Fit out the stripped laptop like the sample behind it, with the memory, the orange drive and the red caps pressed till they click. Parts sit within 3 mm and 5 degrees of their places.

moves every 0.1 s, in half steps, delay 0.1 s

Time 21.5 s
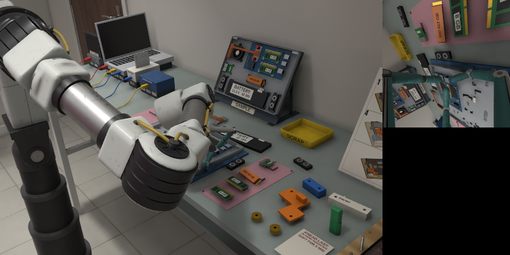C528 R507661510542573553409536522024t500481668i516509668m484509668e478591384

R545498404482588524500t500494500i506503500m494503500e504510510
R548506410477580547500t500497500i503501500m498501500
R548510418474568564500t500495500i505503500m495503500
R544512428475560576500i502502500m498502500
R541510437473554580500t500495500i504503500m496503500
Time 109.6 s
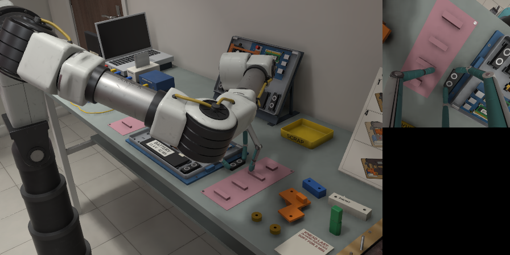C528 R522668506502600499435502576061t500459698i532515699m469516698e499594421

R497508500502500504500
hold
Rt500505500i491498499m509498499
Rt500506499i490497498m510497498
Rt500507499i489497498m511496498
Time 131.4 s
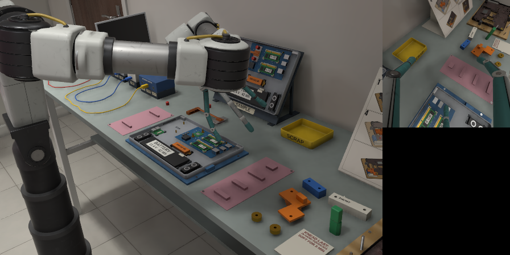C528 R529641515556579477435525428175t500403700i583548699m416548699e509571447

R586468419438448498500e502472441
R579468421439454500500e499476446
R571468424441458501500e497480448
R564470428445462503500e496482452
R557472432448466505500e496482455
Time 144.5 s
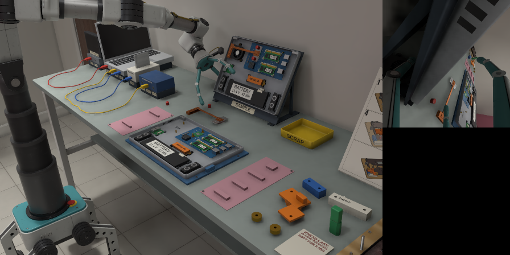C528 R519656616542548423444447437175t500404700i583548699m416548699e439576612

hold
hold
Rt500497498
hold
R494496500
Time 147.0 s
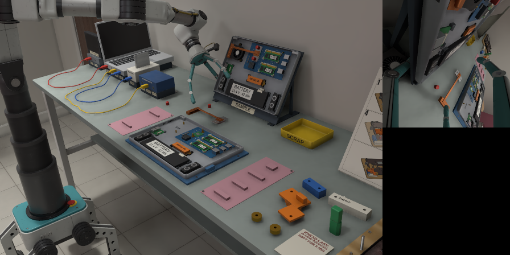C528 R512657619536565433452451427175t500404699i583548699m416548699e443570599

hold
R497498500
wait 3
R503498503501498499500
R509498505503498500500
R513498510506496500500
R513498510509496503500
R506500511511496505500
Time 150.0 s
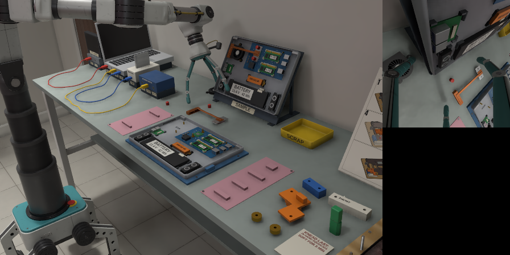C528 R508662626523589462461473412175t500404699i583548699m416548699e443569582

R489500514507502504500
R481500515509502503500
R478500515509504503500
R475500515509504503500
R476502516507504504500
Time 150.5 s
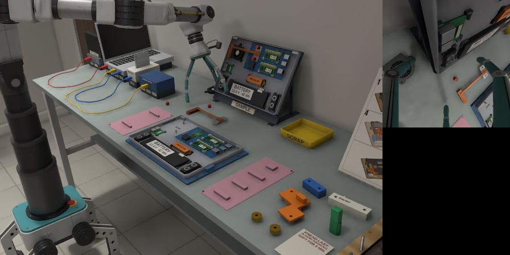C528 R506663628521592466460476411175t500404699i583548699m416548699e443569582

R476502516507502504500
R475502515507504504500
R475502515509504503500
R476500513509504503500
R482500510
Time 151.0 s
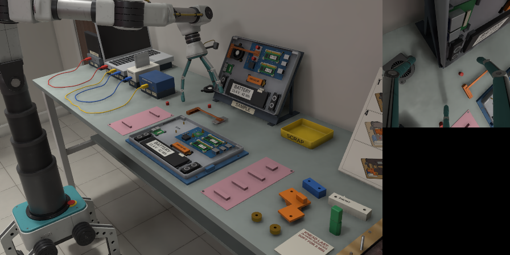C528 R502664632518594470459479411175t500404699i583548699m416548699e443570580

hold
hold
hold
hold
R497494500t500502500i499499500m501499500
R499486499501500501500t500504502i496497502m504498502
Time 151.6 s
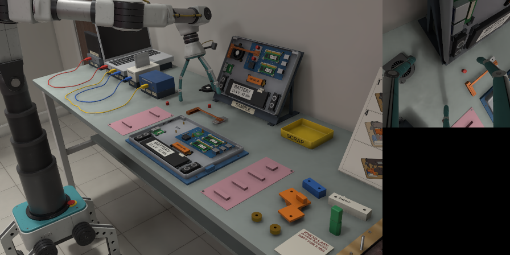C528 R500664633517595472458481411175t500404699i583548699m416548699e443570579

R500476497504500501500t500508502i491494503m509495503
R501472499506500503500t500504500i496498500m504498500
R497474503507502504500t500501500i498499501m502499501
R495480511507504504500t500498499i503502498m497502498
R490488519506506503500t500503499i498499499m501499499
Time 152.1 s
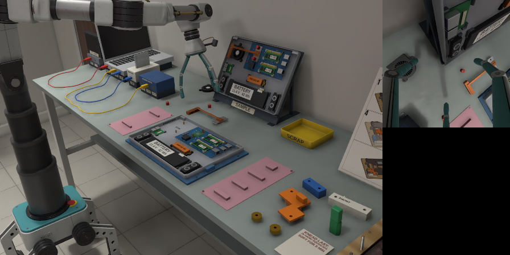C528 R500661633515596475458483411167t500409700i577545701m422545701e443569578

R488494524507506501500t500503500i499499499m501499499
R488496527507506501500t500504500i497498500m504498500
R486498529507508501500t500505500i496498500m503498500
R486498529507508501500t500506500m505497500
R485498530507508501500i497498500
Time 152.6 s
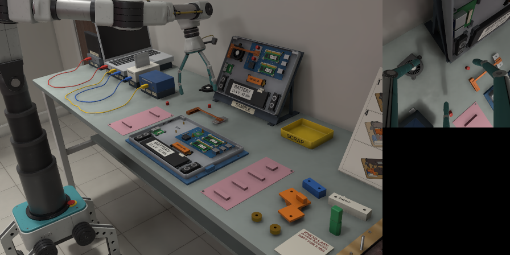C528 R498660638513597479454487412156t500416700i573542700m426543700e443569579

R486498529507508501500t500504500i497498500m504498500
R486498529506508503500t500504500i497498500
R486500529506508503500t500504500i495497500m505497500
R488500527506508503500t500504500m503498500
R489498529507508501500t500504500i495497500m504497500
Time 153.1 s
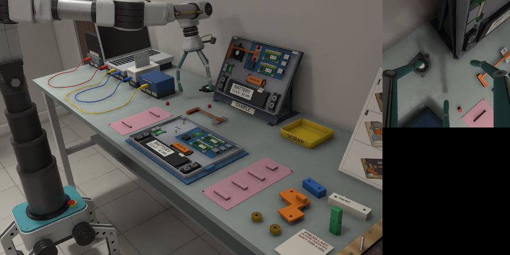C528 R496661644510598482450490414142t500423700i567539700m433539700e443570581

R491498527507508501500t500504500
R493498524507508501500t500504500i497498500m505497500
R498500523506508503500t500504500i497498500m507496500
R499500521506508503500t500506500i494497500m505498500
R500500520506508503500t500504500i496498500m503499500
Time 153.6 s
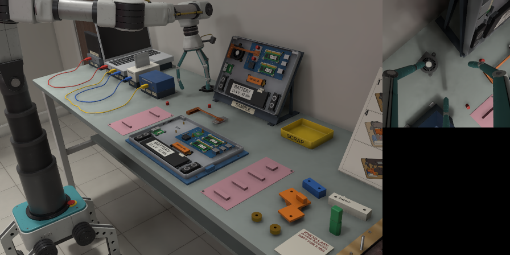C528 R495661649508599486445493417127t500430700i562535700m440534700e443571584

R502498518507508501500t500506500i495497500m503498500
R505498518507506501500i496498500
R506498517507506501500t500504500i494497500m505497500
R509498517506508503500t500504500i496498500
R510498515506508503500t500504500i496498500m505497500
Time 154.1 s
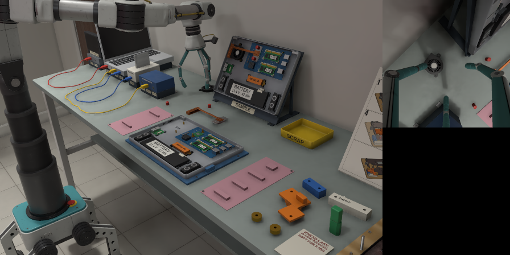C528 R496661653506599490441496419112t500437700i554531700m445531700e443572586

R512498514506508503500t500504500i496498500
R512500514506508503500t500504500i496498500m505497500
R513500512506508503500t500504500i496497500
R514498511506508503500t500506500i496497500m506497500
R514498511507508501500i496497500
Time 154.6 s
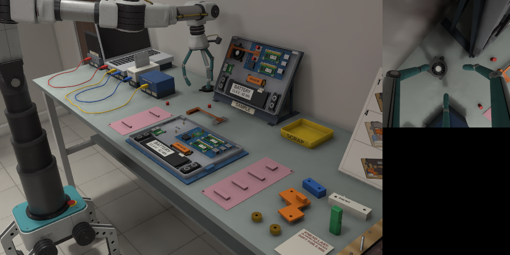C528 R499662656503600494437497422099t500444700i548528700m451528700e443573590

R514498511507508501500t500506500i496498500m505497500
R514500511506508503500t500505500i496498500m504498500
R516500512506508503500t500505500i496498500m504498500
R516500512506508503500t500505500i496497500m504498500
R513498512506508503500t500505500i496497500m504498500
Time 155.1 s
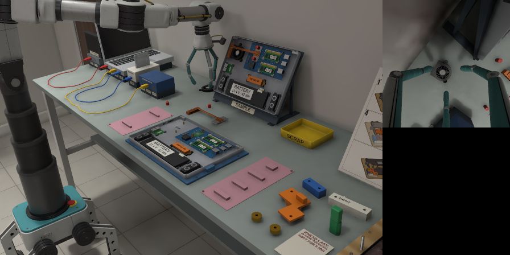C528 R503662658501600498433499426083t500453700i542524700m458524700e442574594

R509498508t500504500i496497500m504497500
Rt500505499i494497499m506496499
Rt500501500i498499500m502499500
hold
hold
hold
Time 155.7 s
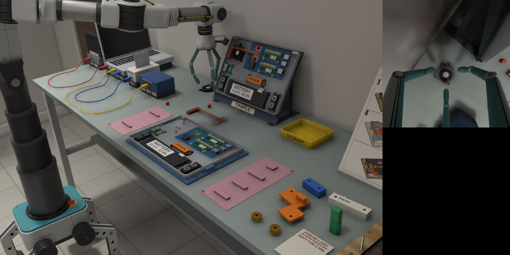C528 R505662660500600500431500428071t500457700i537521700m464521700e442575597

R494510503
R494524506500498500500
R494534506
R496532504
R497522500
hold
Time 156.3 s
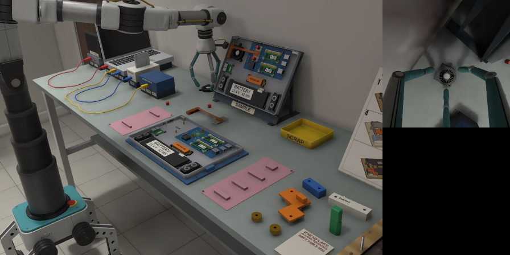C528 R505667661499600500431500427072t500457700i537521700m464521700e441577599

hold
Rt500503500i497499500m503498500
Rt500509500i492496500m508496500
Rt500512500i489494500m511494500
Rt500512500i489494500m510494500
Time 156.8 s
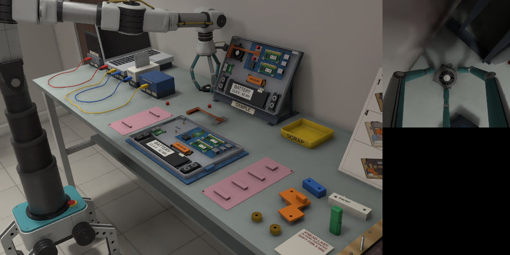C528 R505669661499600500431500427064t500461700i534520700m467519700e441578599

Rt500504499i495497499m506496499
Rt500509497i487492496m513492496
Rt500515495i479487493m522487493
Rt500517495m522488493
Rt500516496
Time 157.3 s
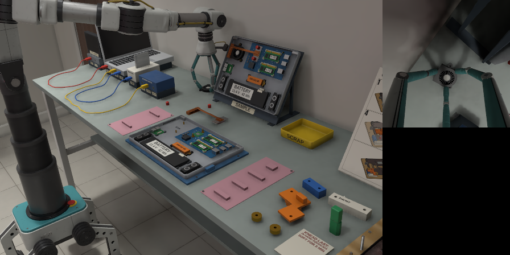C528 R505669660499600500431500427052t500468699i528516700m472516700e441578599

Ri479488493
hold
hold
R496474502
R493450499
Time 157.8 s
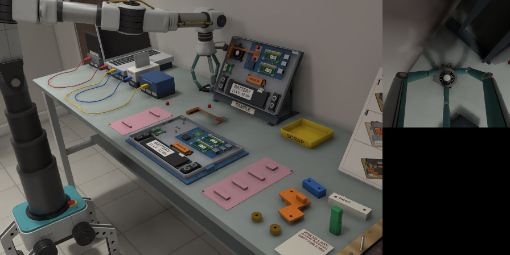C528 R505669661499600500431500427051t500469699i528516699m472517700e441578599

R479430488
R461426471499498499500
R442442439500490500500
R433462408500476500500
R438476377500454500500
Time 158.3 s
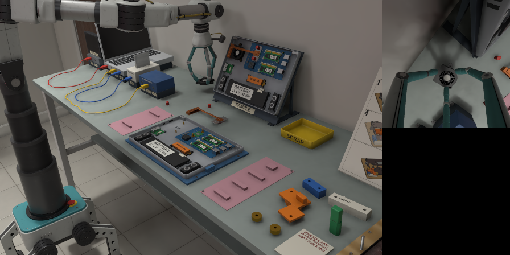C528 R500658657500600500432500426051t500469699i528516699m472517700e443573589

R452480357499434501500
R461482347499422501500
R466484342499416501500
R464488341499416501500
R460490340499418501500t500515497i478489494
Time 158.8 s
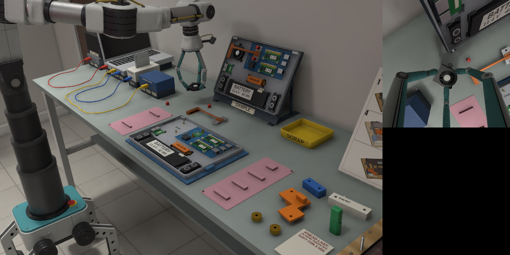C528 R491655631501600500467500406051t500469699i528516699m472517700e439570558

R456496341497420503500
R453500341496424502500
R449504343496426502500
R447506344499428501500
R446510348499430501500
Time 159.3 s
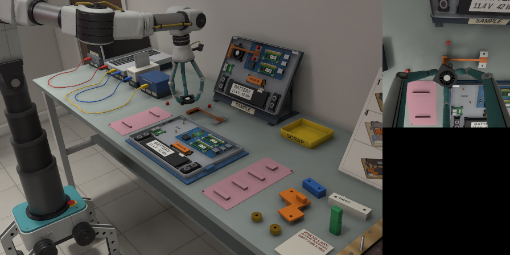C528 R482655596502600498525498403051t500469699i528517699m472517700e423564527

R449514360499434501500
R458524391499448501500
R472532426499466501500
R482528461499482501500
hold
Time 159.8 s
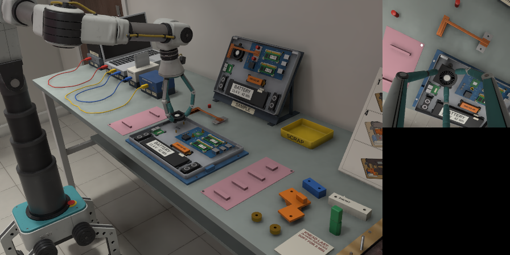C528 R474659574502600499557498418051t500469699i528517699m472517700e412560515

hold
hold
R497498500t500514497m523488493
hold
hold
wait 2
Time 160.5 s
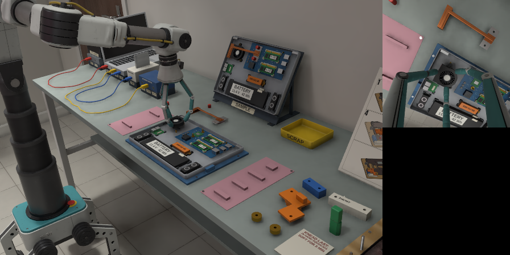C528 R473661572501600498559498419051t500469699i528517699m472517700e411560514

R497496503
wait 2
R502506504500496497500
R503516506
R503524506
R502524504
R499516501
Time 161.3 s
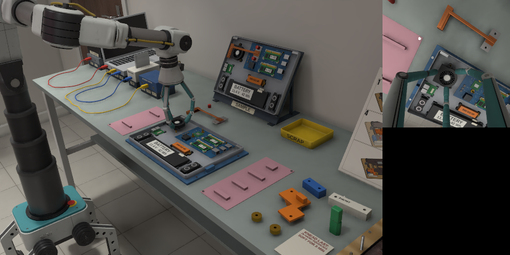C528 R474664573502600498561497420051t500469699i528517699m472517700e412561515

Rt500510498i484491496m517491495
Rt500503500i495497499m506497499
Rt500499500i501500500m500501500
Rt500499500i501501500m499501500
Rt500498500i502501500m499501500
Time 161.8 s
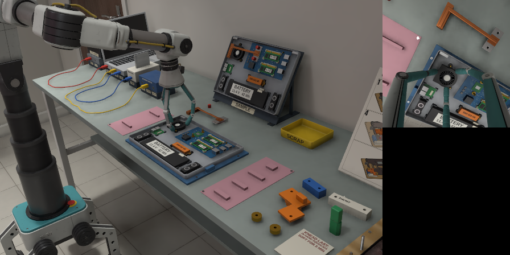C528 R474666573502600498561497420055t500467699i529518699m470518700e412562516

Rt500498500i502501500m499501500
Rt500498500
Rt500499500
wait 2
R497478506497500494500
R497460511493498485500i499499500m501498499
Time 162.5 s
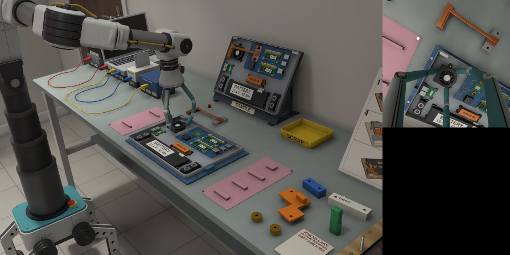C528 R475666573502600498561497421059t500465699i531519699m469519700e412562516

R499450530485498461500m500499499
R500452547476498438500t500501501i498498500m501499500
R506458566471498417500t500503500i495497499m505497499
R517460583471498411500t500501500i499499500m501499500
R533468607486498428500t500501500i499499500m501499500e559526562
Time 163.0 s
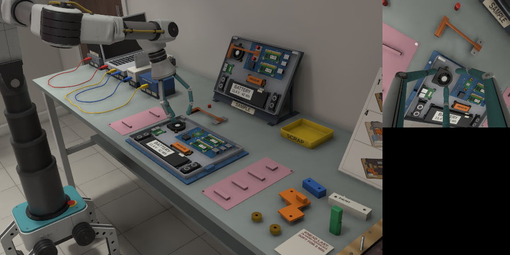C528 R476659577528595487557472423054t500466699i529517699m471517699e412560515

R549478622499498458500t500506499i494496499m506497499
R558492616511500505500t500502500i499499500m501500500
R557508599518500548500
R553516578524502576500t500504500i495497500m505497500
R547520564529500586500t500501501i499499501m501499501
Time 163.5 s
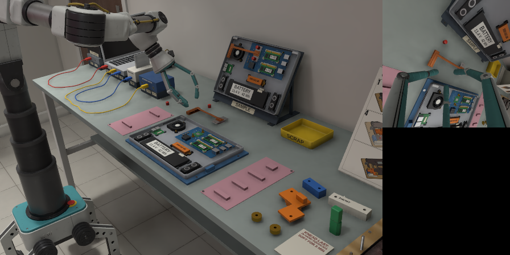C528 R487656599542589485553463424048t500469699i526515699m474515699e426566532

R536522552528500574500t500503500i496498500m504498500
R526526539522500555500t500500501i502501500m499501500
R513520524513500532500t500501500i501501500
R505510513507500515500
hold
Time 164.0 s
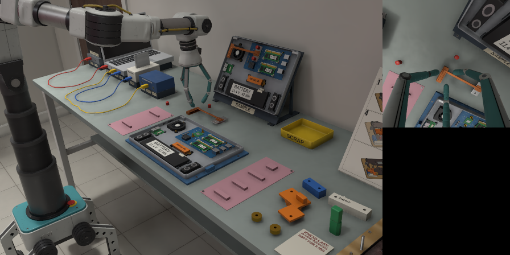C528 R492662608502600499561498421042t500473700i524514699m477514699e433570543

hold
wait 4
R496498499
hold
hold
R497512497
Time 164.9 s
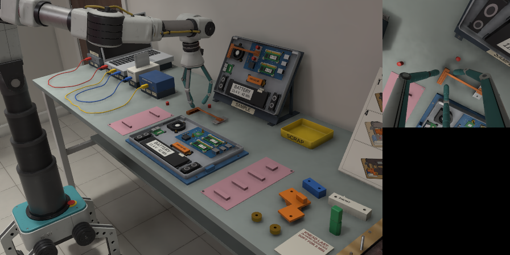C528 R491663609501600500561500421042t500473700i524514699m476514699e432571543

R499526499499500501500
R499534499
R500534500
R497522500
R496512499
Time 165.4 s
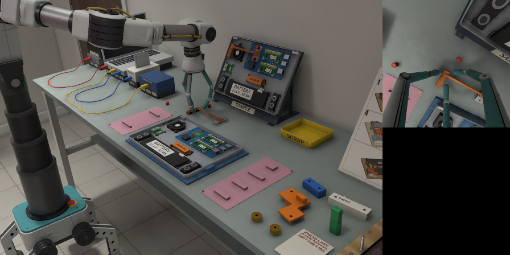C528 R492668608500600499561500421042t500473700i524514699m476514699e433573545

hold
Rt500503500i498499500m501499500
Rt500505500i496498500m503498500
Rt500505500i496498500
Rt500505500i496498500m503498500
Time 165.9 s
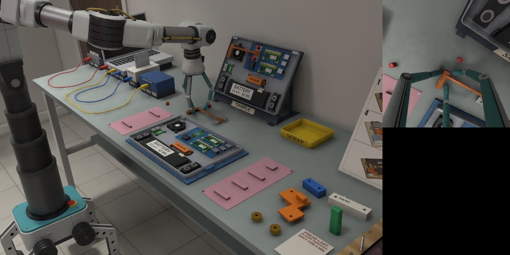C528 R491669608500600499561500421036t500477700i521512699m478513699e433573545

Rt500505500i496498500m503498500
Rt500505500i496498500m503498500
Rt500505500i496498500m503498500
Rt500505500i496498500m503498501
Rt500500499i500499500m503498501
Rt500499499m504497500
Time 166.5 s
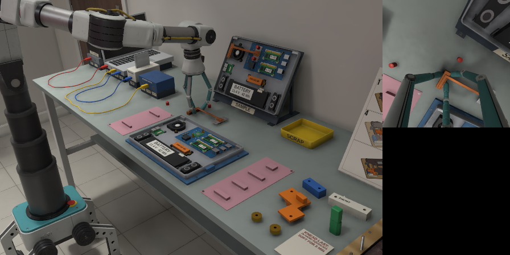C528 R491669608500600499561500421024t500484700i515510700m483510699e433573545

Rt500505499i496497499m504497499
Rt500514496i487492495m511493495
Rt500521493i479487491m518488491
Rt500522492i479484490m520486491
Ri483482491m513486493
